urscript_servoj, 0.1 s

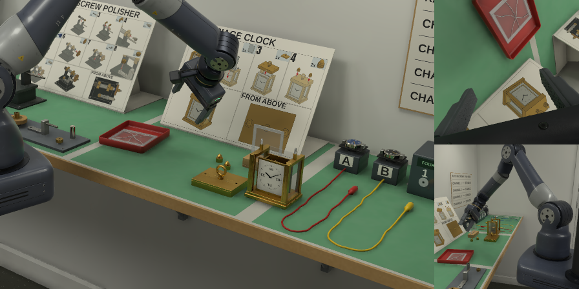R joints 21 49 78 45 66 -48, 570 -38 127, 16 63 -76, -13 78 62, 87. Torso joints 587. Camera -561 -1279 697, 66 66 -37, 72 -69 6
servoj([0.3596, 0.8541, 1.3630, 0.7847, 1.1546, -0.8464])
rq_move(53)
set_torso([0.587])

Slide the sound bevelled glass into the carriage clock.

servoj([0.4045, 0.8452, 1.3780, 0.8459, 1.1134, -0.5570])
rq_move(46)
